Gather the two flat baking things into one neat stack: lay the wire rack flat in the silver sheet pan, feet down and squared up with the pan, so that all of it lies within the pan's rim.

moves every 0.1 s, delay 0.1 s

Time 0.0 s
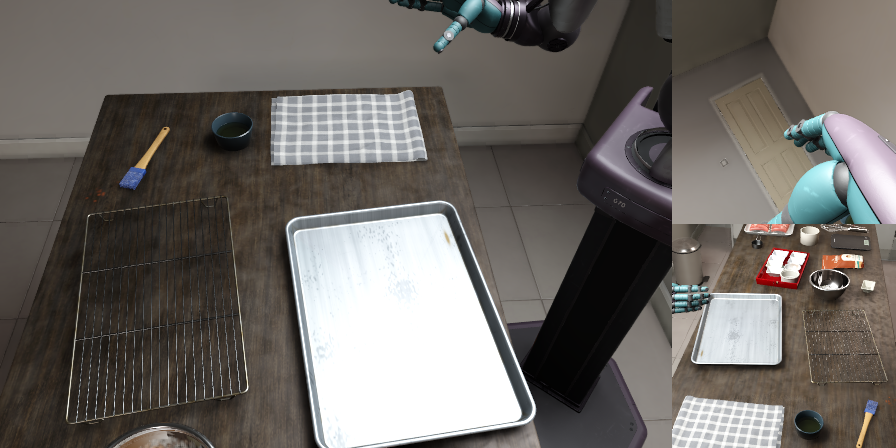C548 R530621465416512447447458574096t515488623i521606624m504606625r487607622l472604602e592548443

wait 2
Ri501500500r500489501l500498501
Ri502500500m501500500r500458494l502476507
Ri502500500m502500500r502437467l506446496
Rm502500500r503449447l507439468
Rr502476456l505461455
Rr501496479l501489465
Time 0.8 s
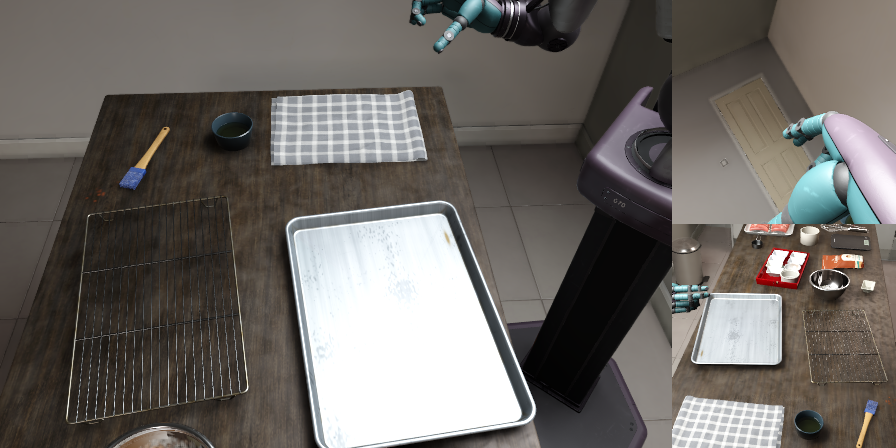C548 R530621465416512447447458574096t515488623i523606624m506606625r490540574l479538577e592548443

Rl500501483
Rr500500498
R500502499r500501496l501500497
R500508499e500508500
R500517499r500500498e500517500
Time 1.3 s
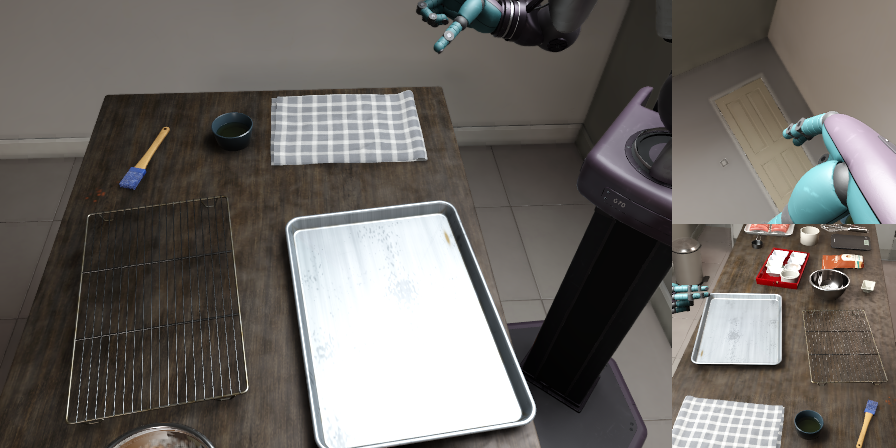C548 R530621465416512447447458574096t515488623i523606624m506606625r490540568l479539560e592548443

R501526500r500500499e499526501
R501533500e495532504
R501533500e496532504
R500532500e497531503
R500529499e499529501
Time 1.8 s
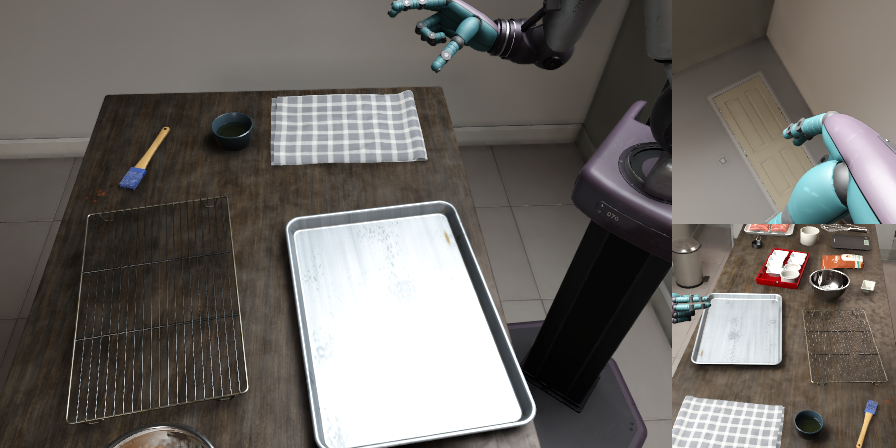C548 R530633465416512447447458574096t515488623i523606624m506606625r490540566l479539560e591560444

R500527499e501528499
R501527499e501528499
R501526499e502527498
R501522499e505524495
R500514500e506517495
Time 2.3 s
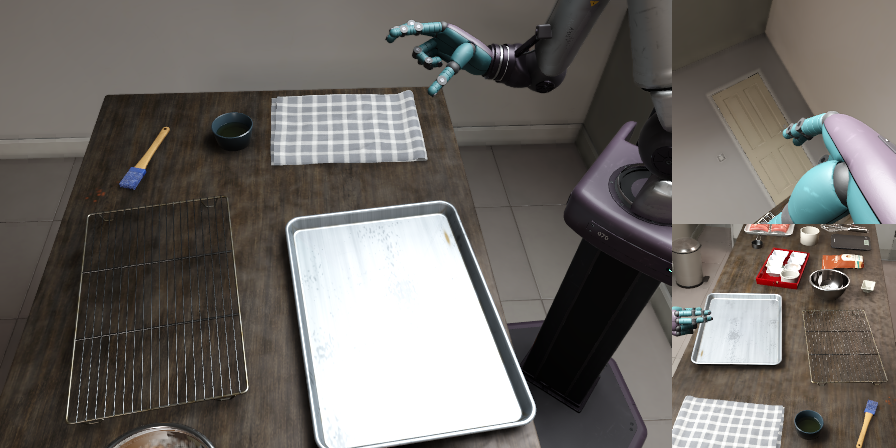C548 R531644465416512447447458574096t515488623i523606624m506606625r490540566l479539560e591571444

hold
hold
hold
hold
R492506497501497497500t500509501i500488501m500491500
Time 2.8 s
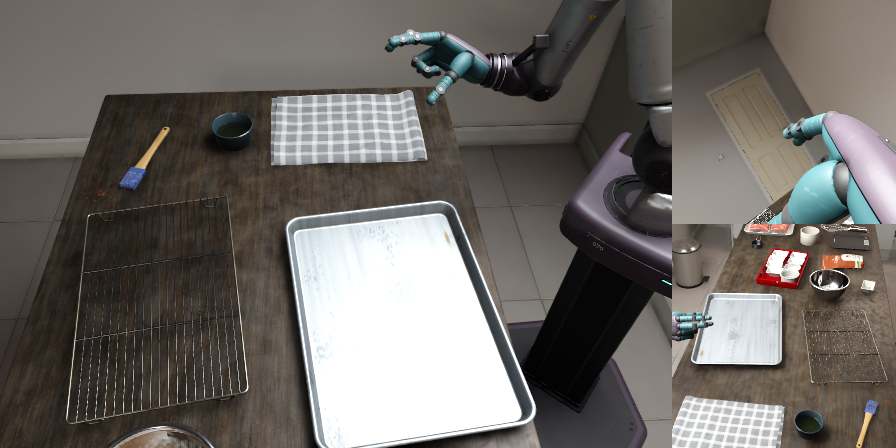C548 R530645465416512447447458574096t515488623i523605624m506606625r490540566l479539560e593573443

R481512495502494494500t500512501i500485501m500488500
R467520492505490490500t500513501m500488500
R455527490507488486500t500505500m500495500
R448531487509486484500i501500500m501500500
R444533484510486482500t500507500i500497500m500497500r500500499l500500499
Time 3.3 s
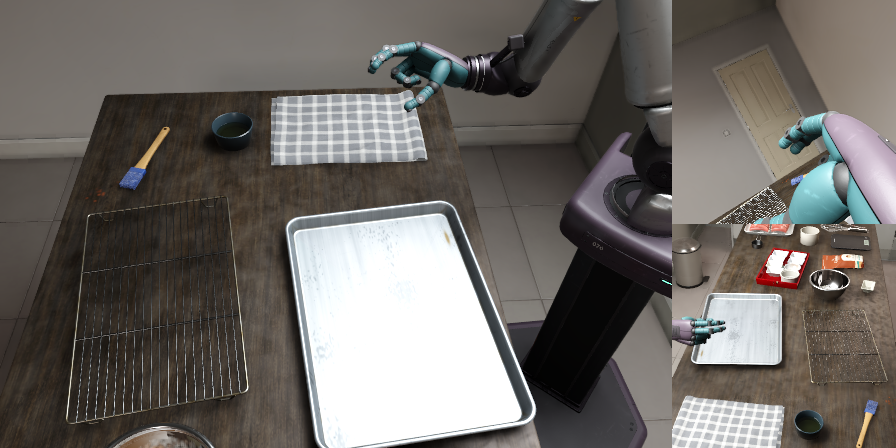C548 R518654462426526438433461564076t515501624i523591625m506594625r490540566l479539560e587575442

R443532481512486482500t500502500i501500500r500501500
R443530478514486483500t500506500i500497500r500500499
R443527476516487484500t500498500i500501500r500500501
R442524475517488485500i500501500l500500501
R441521473519489486500
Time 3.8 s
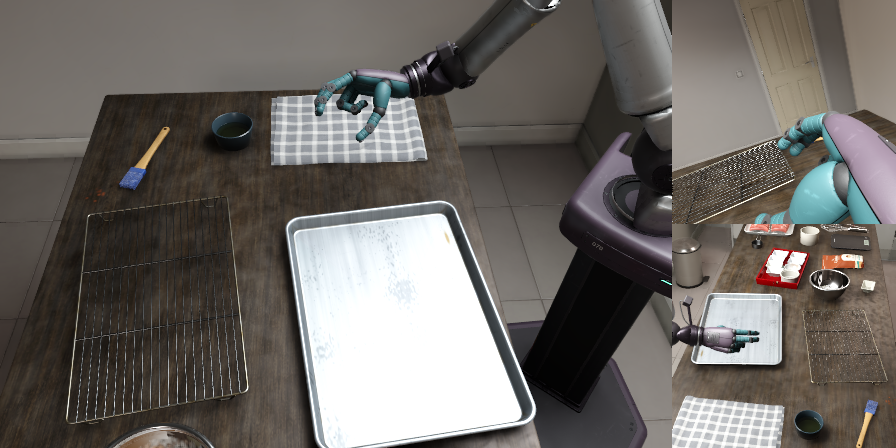C548 R496667453448552433415470542071t515504624i524590625m506591625r490540566l479539559e577579438

R441517470520489487500
R440514467521489489500r500500499
R439511465522490491500
R438510462523491493500
R438507459524492495500
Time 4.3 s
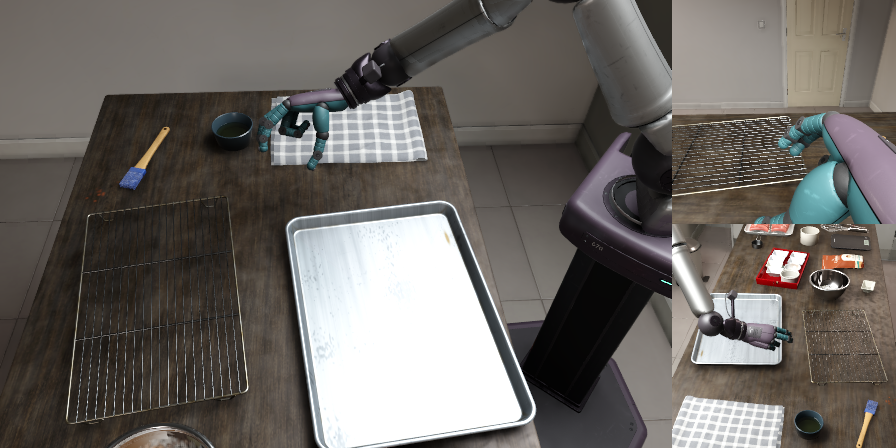C548 R472674441467576444405475521073t515503624i524590625m506591625r490540566l479539560e568584428

R439505456523492497500
R440503454523493499500
R441502452521493502500
R443502449520494504500
R446505447519494505500
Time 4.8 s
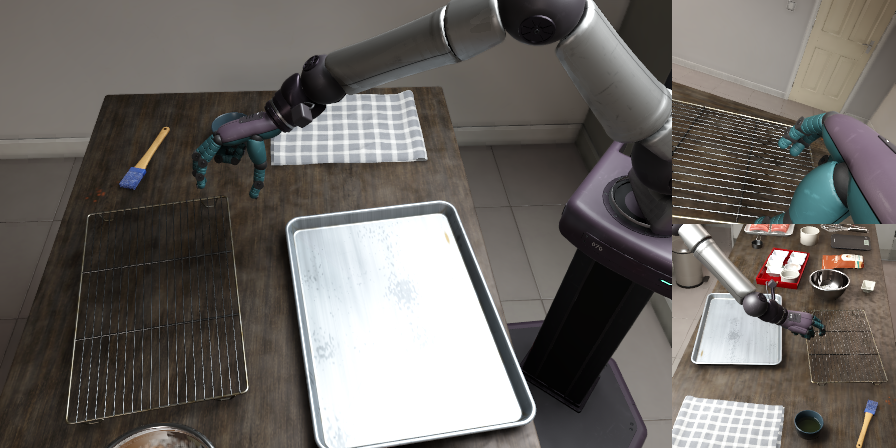C548 R448677424474591467404473503073t515503624i524590625m506591625r490540566l479539560e558592416

R448507445517494506500
R450505444515493506500
R451502444513493506500e478542465
R454503444511491502500e476552464
R459509446510491497500
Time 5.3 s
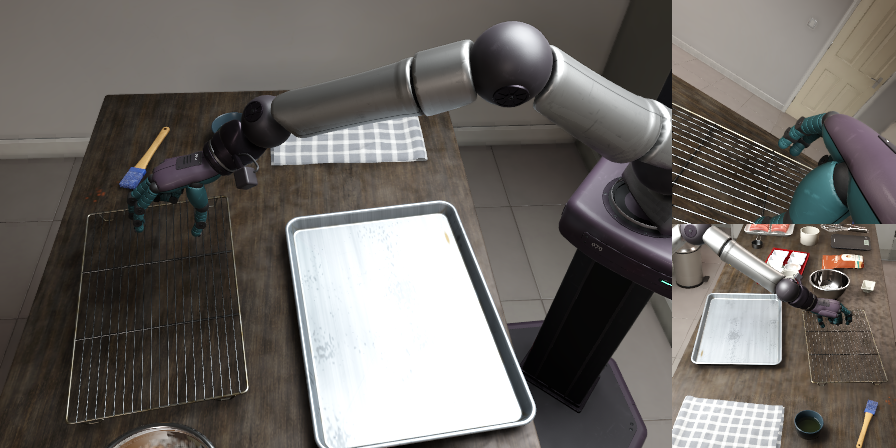C548 R426679401471594484406469486073t515503624i524590625m506591625r490540566l479539560e549607402

R472522455509493489500
R487535468509497483500
R500541482510501481500
R508541491510504482500
R510534496508505486500
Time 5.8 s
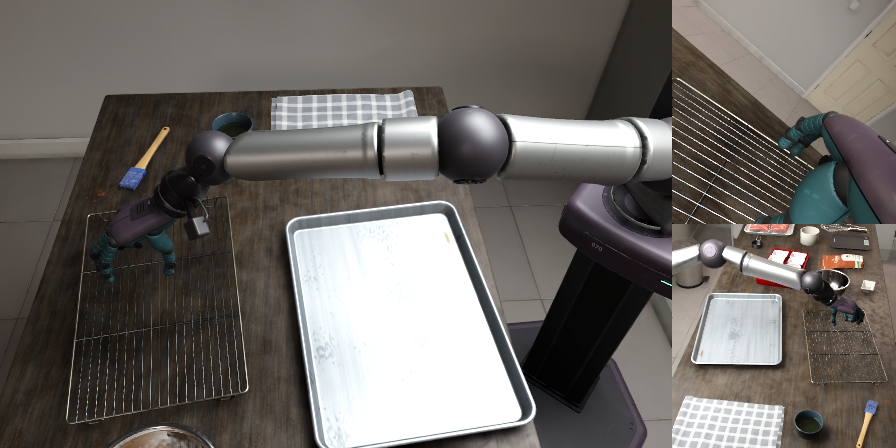C548 R422693391493600496402492481073t515503624i524590625m506591625r490540566l479539560e541632397

R510525499506505490500
R507515500504504494500
hold
hold
hold
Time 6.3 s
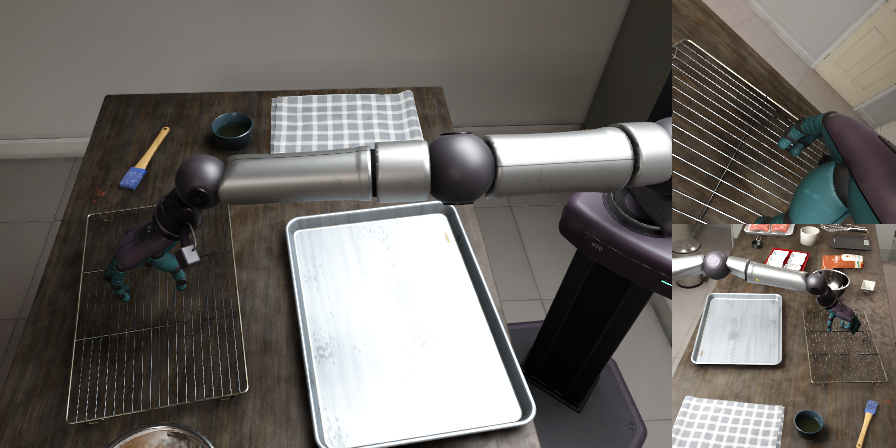C548 R424698391500600501401500485073t515503624i524590625m506591625r490540566l479539560e539639398

hold
hold
hold
R503498501
R503497501
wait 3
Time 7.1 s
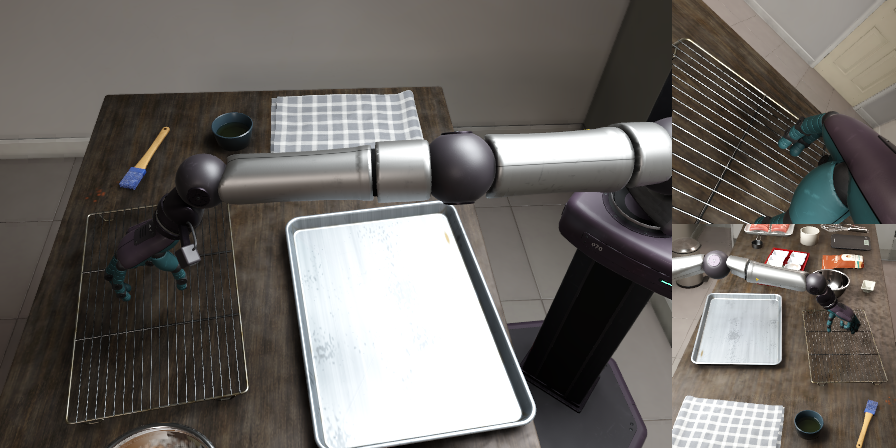C548 R424698392500600501401500485073t515503624i524590625m506591625r490540566l479539560e540638397

R501506506500499500500
R500513512
R499519514
R499519511
R501515505
R501510502
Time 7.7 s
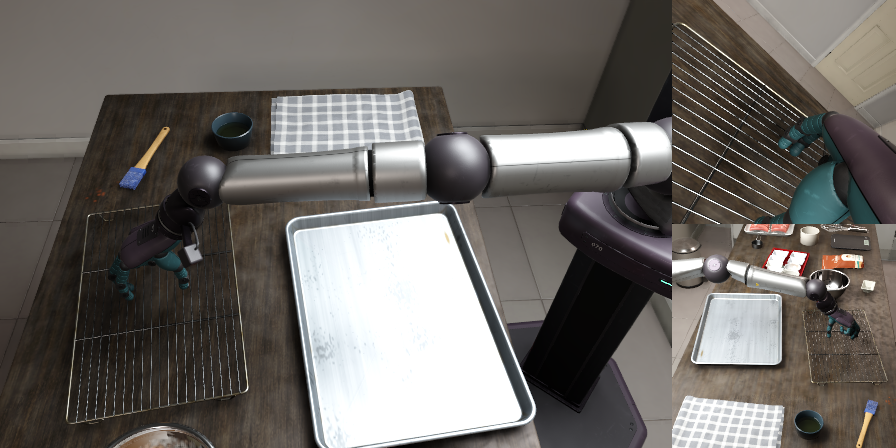C548 R424704395500600501401500484073t515503624i524590625m506591625r490540566l479539560e538642401

R502506501
hold
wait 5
R502500500
hold
Rt500501500
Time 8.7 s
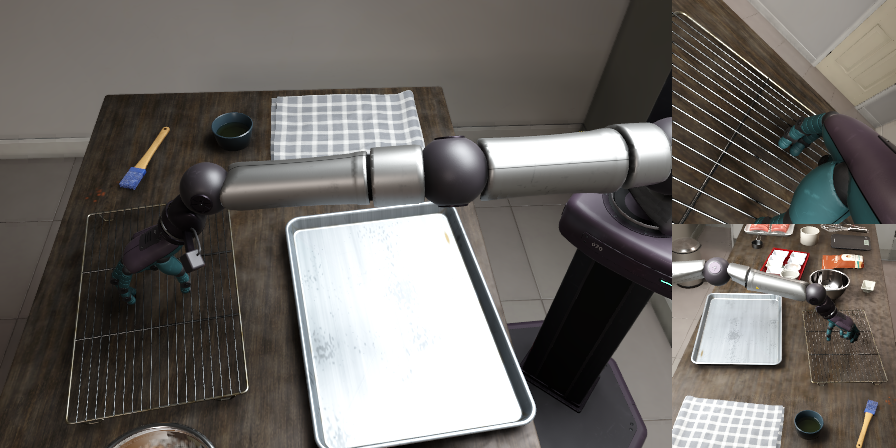C548 R424706395500600501401500484073t515503624i524591625m507591625r490540566l479539560e538643401

Rm501500500
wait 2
Rt500508501i500496501m500496500l500500499
R502500500m499496500r500501498l500500498
Ri500496500
Rr500501498l501501498
Rt501506500r500500498
R502500501t501508500i499496500m500497500l500500498
Rt501509499i499496500m500496499r500500498
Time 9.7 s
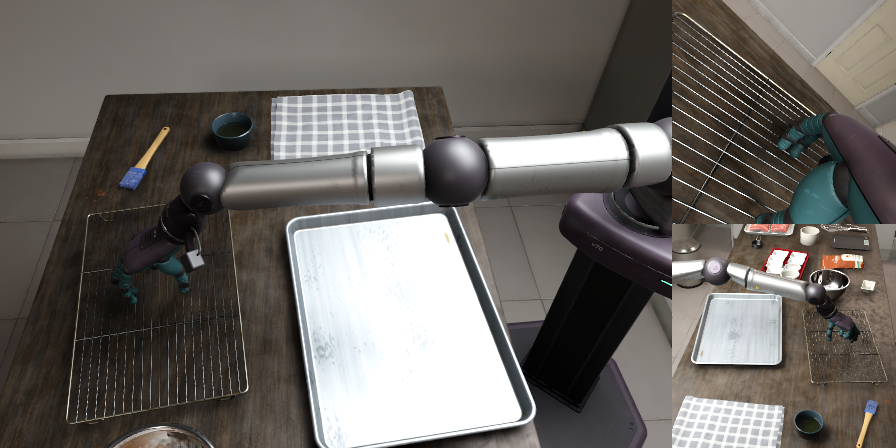C548 R424705395500600501401500484065t515508625i524588625m506589625r490541563l479540557e538643401

Rt501510499i500494500m500494499l500500499
Rt500510499i500494500m500493499l500501499
Rt500511499i500494500r500500499
R502500500t500513499i500494500m500492499
Rt501514499m500491499r500501499l501500499
Rt501515499i499493500r500501499
Rt501516498i499492500m500490499r500501499
R502499500t501518498r499500499l500500499
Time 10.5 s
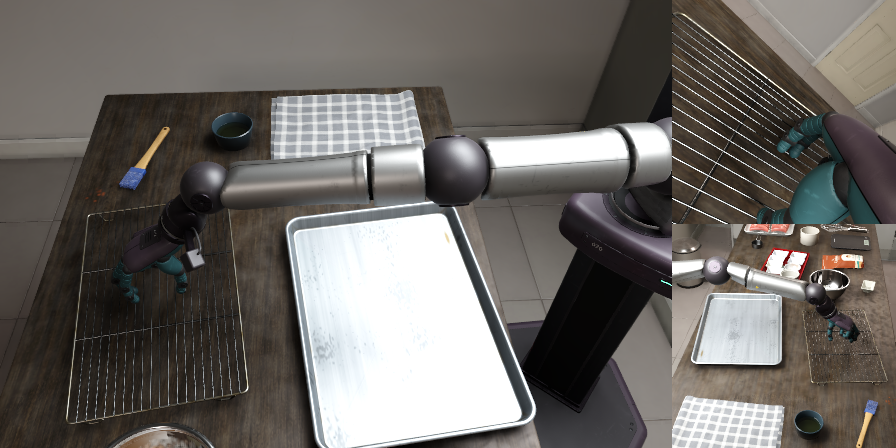C548 R424705396500600501401500484061t515510625i524585626m506588625r490541560l478540554e539642400

hold
Rt501520498i499490500m500488499r500500498
hold
R502500500t501522497i499489499m500487498l500501499
R502500500t501524497r500501499
Rt501525496i499488499m500486498l500501499
hold
Rt502527495i499487499m500485497r500500499l501500499
R502501500t502529495
R502503500
R502504500500499501500t502530494i499486499m499484497r499501499l500500499
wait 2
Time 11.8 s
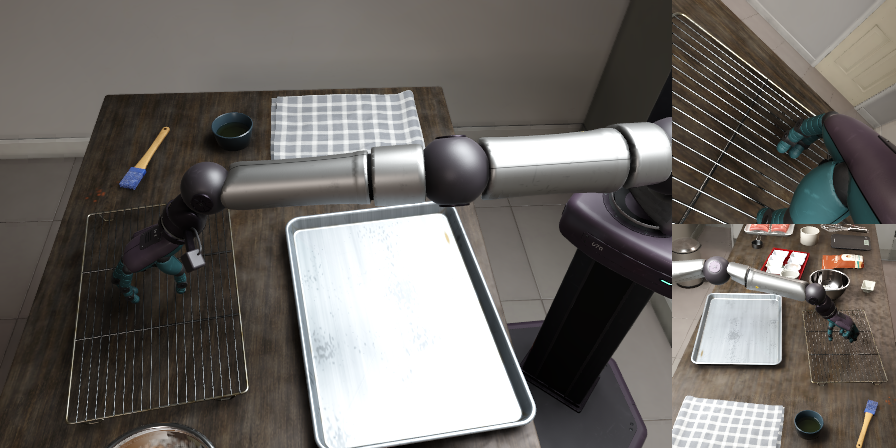C548 R424705395499600501401499483061t515510625i523585626m506588625r490543556l478541551e539642400

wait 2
R502502500
R502499501
R502495501
R501491500
R501486500
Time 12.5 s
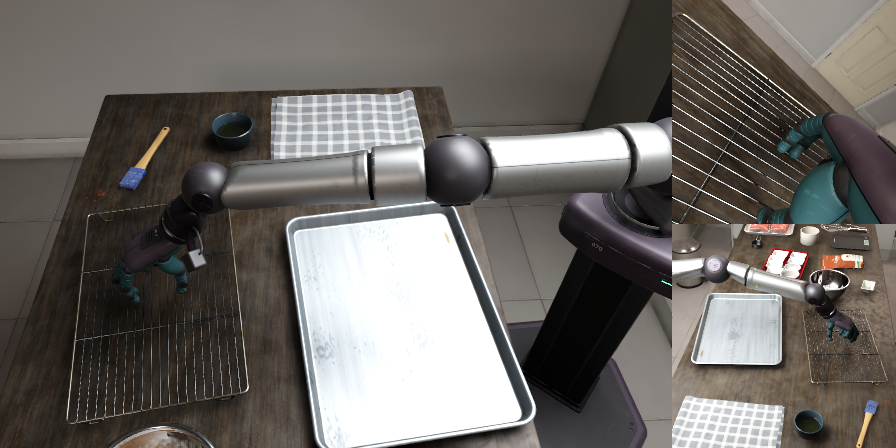C548 R424705396499600501401500483061t515511625i523585626m506588625r490543556l478541551e539641399

R501480500
R502476500
R502475500
R502481500
hold
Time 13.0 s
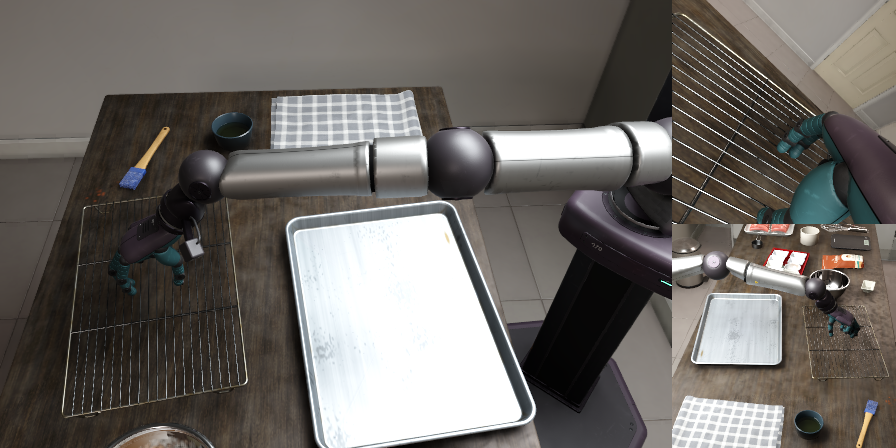C548 R424698395499600501401499483061t515511625i523585626m506588625r490543556l478541551e539637399

hold
R502496500
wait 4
R502497500
R502496500
hold
hold
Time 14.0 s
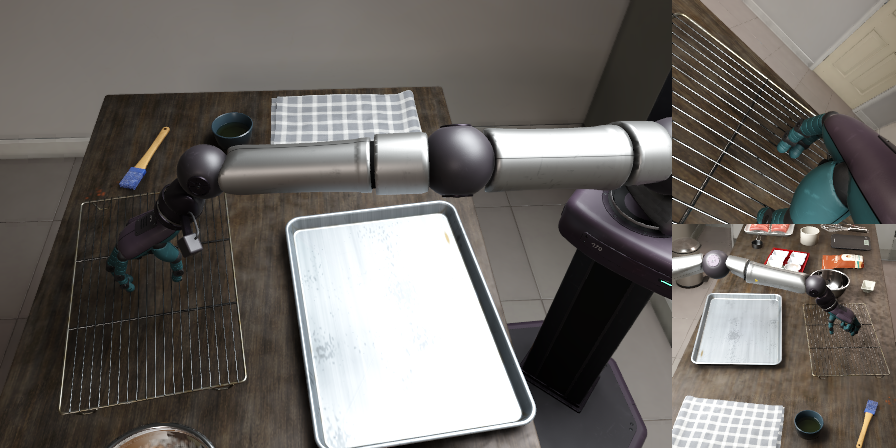C548 R424697395499600501401499483061t515511625i523585626m506588625r490543556l478541551e539637399

R507496501
R513495502
R522492503500501500500
R531490505
R541489505
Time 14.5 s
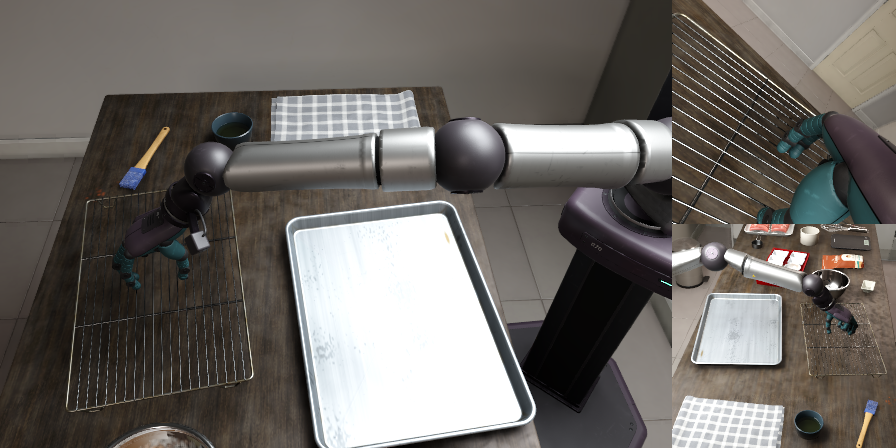C548 R428696396499600501401499484061t515511625i523585626m506588625r490543556l478541551e543628394

R550490506e529445474
R559490504
R566490503500501500500
R570491502
R571492501500501499500
